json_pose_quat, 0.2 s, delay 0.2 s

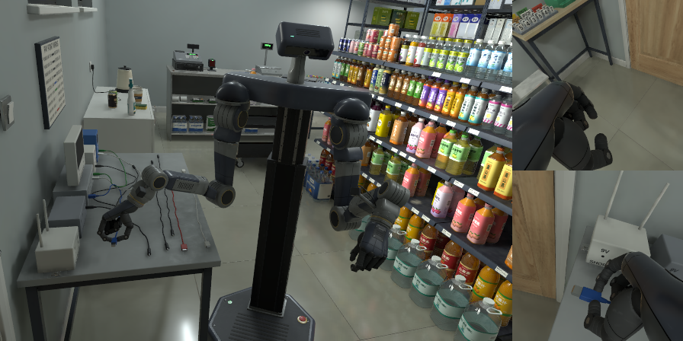R 466 -451 71, 34 12 -93, 35 -94 0, 3, tips 19 32 107, 21 57 110, 7 45 62, -10 43 56, -22 42 51. L 443 268 154, 1 -34 -94, -100 -1 -1, 12, tips 18 -28 107, 17 -67 108, 6 -43 74, -10 -40 66, -21 -39 60. Base. Camera 1348 133 752, -91 -16 -37, -22 97 10
{"right": {"position": [0.466, -0.451, 0.071], "rotation": [0.032, -0.967, -0.175, -0.180], "gripper": 0.003, "thumb": [0.019, 0.032, 0.107], "index": [0.021, 0.057, 0.110], "middle": [0.007, 0.045, 0.062], "ring": [-0.010, 0.043, 0.056], "little": [-0.022, 0.042, 0.051]}, "left": {"position": [0.443, 0.268, 0.154], "rotation": [0.120, 0.698, -0.695, 0.125], "gripper": 0.012, "thumb": [0.018, -0.028, 0.107], "index": [0.017, -0.067, 0.108], "middle": [0.006, -0.043, 0.074], "ring": [-0.010, -0.040, 0.066], "little": [-0.021, -0.039, 0.060]}, "base": [0.000, 0.000, 0.000]}

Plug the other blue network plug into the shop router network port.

{"right": {"position": [0.448, -0.464, 0.069], "rotation": [0.001, -0.984, -0.024, -0.179], "gripper": 0.000, "thumb": [0.020, 0.042, 0.102], "index": [0.021, 0.044, 0.102], "ring": [-0.011, 0.044, 0.055], "little": [-0.021, 0.041, 0.051]}, "left": {"position": [0.443, 0.268, 0.153], "little": [-0.021, -0.040, 0.060]}}
